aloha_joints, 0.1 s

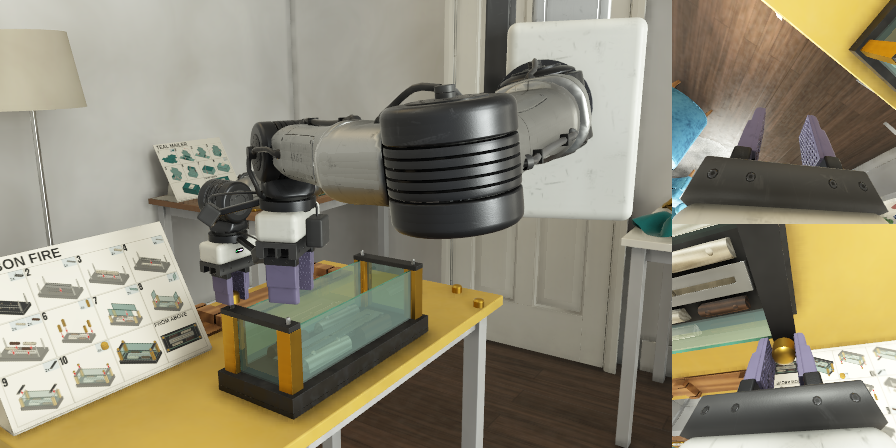R joints 69 -1 -82 64 68 -88 87, 556 87 988, 0 0 -100, 38 93 0, 26. L joints 78 82 -84 135 85 -87 52, 340 360 1109, 0 0 -100, -1 -100 0, 44. Torso joints 458. Base. Camera 74 1080 1369, 27 -94 -23, -96 -27 -3
[1.353, 1.440, -1.459, 2.363, 1.476, -1.513, 0.916, 0.47, 1.202, -0.026, -1.437, 1.115, 1.180, -1.530, 1.511, 0.28, 0.458, 0.000, 0.000, 0.000]

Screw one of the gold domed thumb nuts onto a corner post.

[1.353, 1.439, -1.459, 2.362, 1.476, -1.512, 0.917, 0.47, 1.203, -0.026, -1.436, 1.108, 1.181, -1.530, 1.503, 0.01, 0.458, 0.000, 0.000, 0.000]
